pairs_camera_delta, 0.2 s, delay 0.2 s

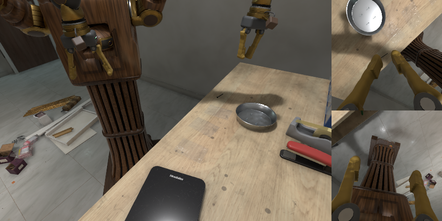R -237 -120 571, 6 79 61, -99 13 -6, 100. L 290 -205 653, -9 84 53, -92 13 -37, 20. Camera 499, -6 -79 -61

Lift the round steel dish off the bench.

R: position x=+0 y=+0 z=+0 | L: position x=+97 y=+55 z=+47 rotation rx=-4.3 ry=-12.9 rz=-2.3
